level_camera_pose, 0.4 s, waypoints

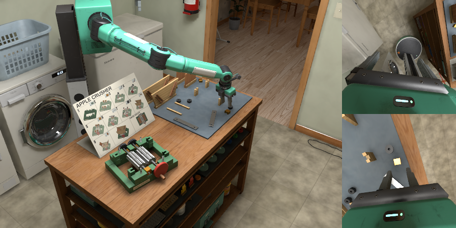R 318 1042 1587, 15 98 12, 64 0 -77, 41. L -230 709 2304, -1 100 0, 22 0 -98, 110. Base. Camera 1138, 0 58 82, 100 0 0
R579761647515598512564500423041 L443677826499600500522500402110 B500500500

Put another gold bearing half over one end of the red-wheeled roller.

R583767651517598513564499423041 L442677826
